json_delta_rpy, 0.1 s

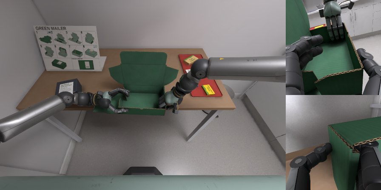R 487 -123 822, 3 31 -95, 4 95 31, 3, tips 0 -10 141, 23 11 145, 0 11 145, -23 11 145. L 496 89 885, -1 -100 -5, -95 3 -32, 64, tips 0 54 146, 23 -28 145, 0 -28 146, -23 -59 146. Base. Head 0 52. Camera 130 1 1406, 61 0 -79, 0 -100 0

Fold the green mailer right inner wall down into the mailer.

{"right": {"position": {"x": -0.6, "y": 0.0, "z": 0.7}, "rotation": {"roll": -0.5, "pitch": 0.0, "yaw": 0.0}, "grip": 0.00}, "left": {"position": {"x": 0.9, "y": -1.8, "z": 10.5}, "rotation": {"roll": 0.6, "pitch": -1.7, "yaw": -0.4}, "grip": 0.05, "thumb": {"thumb_x": 0.0, "thumb_y": -6.2, "thumb_z": -1.9}, "index": {"index_x": 0.0, "index_y": 3.3, "index_z": -0.9}, "middle": {"middle_x": 0.0, "middle_y": 3.4, "middle_z": -0.9}, "ring": {"ring_x": 0.0, "ring_y": 4.2, "ring_z": 0.1}}}
